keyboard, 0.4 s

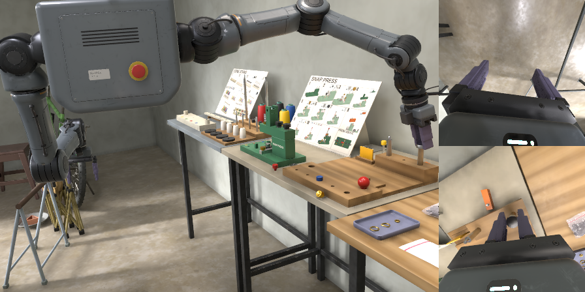R 585 350 1156, 26 97 4, 16 0 -99, 26. L -583 508 1514, 0 100 0, -98 0 -19, 94. Base. Camera 1268, -2 26 96, 100 7 0

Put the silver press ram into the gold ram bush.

R> r35 s1 x26
